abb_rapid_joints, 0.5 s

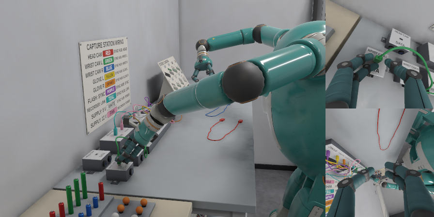R joints 67 91 -64 92 -33 77 16, 415 -308 1005, -12 74 -67, -97 7 24, 23, tips 0 -21 145, 12 19 147, -12 19 147. L joints 65 74 -72 104 -142 45 0, 594 318 872, 69 -2 -72, 24 -93 26, 18, tips 0 20 145, 12 -22 147, -12 -9 145. Torso joints 473. Base. Camera 201 1284 1275, 25 -94 -24, -97 -25 -3
T_ROB_R: MoveAbsJ [67.4,91.4,-64.3,91.9,-33.2,76.8,16.0], vmax, fine, tool0;
T_ROB_R: g_MoveTo 22.7;
T_ROB_R: Set_thumb [0.0,-20.6,145.5];
T_ROB_R: Set_index [11.5,19.3,146.8];
T_ROB_R: Set_middle [-11.5,19.2,146.7];
T_ROB_L: MoveAbsJ [65.1,73.7,-71.7,104.0,-141.9,45.3,0.3], vmax, fine, tool0;
T_ROB_L: g_MoveTo 18.1;
T_ROB_L: Set_thumb [0.0,19.6,145.2];
T_ROB_L: Set_index [11.5,-21.8,146.9];
T_ROB_L: Set_middle [-11.5,-9.3,144.6];
Set_torso [473.2];
Set_base [0.0,0.0,0.0];

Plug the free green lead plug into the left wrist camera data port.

T_ROB_R: MoveAbsJ [67.3,91.3,-64.3,91.9,-33.3,76.8,16.0], vmax, fine, tool0;
T_ROB_R: g_MoveTo 22.6;
T_ROB_R: Set_thumb [0.0,-19.9,144.8];
T_ROB_R: Set_index [11.5,19.1,146.8];
T_ROB_R: Set_middle [-11.5,19.5,146.8];
T_ROB_L: MoveAbsJ [66.4,73.6,-72.2,102.7,-138.1,45.2,-2.4], vmax, fine, tool0;
T_ROB_L: g_MoveTo 24.9;
T_ROB_L: Set_thumb [0.0,22.4,145.6];
T_ROB_L: Set_index [11.5,-21.3,146.3];
T_ROB_L: Set_middle [-11.5,-20.4,146.1];
Set_base [0.0,-0.1,0.0];
